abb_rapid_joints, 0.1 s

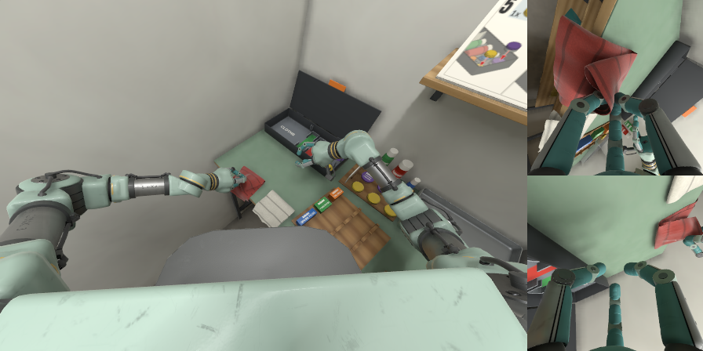R joints 28 36 -29 96 84 -78 -32, 560 -184 905, 40 53 -75, 4 80 59, 32, tips 0 -24 146, 20 12 146, -21 12 147. L joints 60 41 -102 104 23 -30 -58, 510 63 860, 48 -58 -65, 87 31 37, 0, tips 0 6 147, 8 -7 148, -5 -3 147. Torso joints 469. Base. Head -3 56. Camera 97 -4 1492, 55 -3 -83, -5 -100 0
T_ROB_R: MoveAbsJ [28.3,35.8,-29.0,95.9,84.4,-77.6,-32.1], vmax, fine, tool0;
T_ROB_R: g_MoveTo 31.7;
T_ROB_R: Set_thumb [0.0,-24.0,146.5];
T_ROB_R: Set_index [20.4,11.8,146.3];
T_ROB_R: Set_middle [-21.0,11.7,146.6];
T_ROB_L: MoveAbsJ [59.8,40.5,-102.1,104.0,23.0,-29.9,-57.7], vmax, fine, tool0;
T_ROB_L: g_MoveTo 0.0;
T_ROB_L: Set_thumb [0.0,5.7,146.8];
T_ROB_L: Set_index [8.3,-7.2,148.1];
T_ROB_L: Set_middle [-4.9,-2.5,146.9];
Set_torso [469.0];
Set_base [0.0,0.0,0.0];
Set_head [-3.1,56.1];

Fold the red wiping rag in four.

T_ROB_R: g_MoveTo 32.3;
T_ROB_R: Set_thumb [0.0,-24.4,147.0];
T_ROB_R: Set_index [20.6,11.8,146.3];
T_ROB_R: Set_middle [-21.1,11.8,146.6];
T_ROB_L: MoveAbsJ [51.2,43.2,-95.1,102.8,12.3,-24.0,-58.0], vmax, fine, tool0;
T_ROB_L: g_MoveTo 39.7;
T_ROB_L: Set_thumb [0.0,-22.0,126.5];
T_ROB_L: Set_index [-26.7,15.0,115.6];
T_ROB_L: Set_middle [27.3,15.6,115.7];
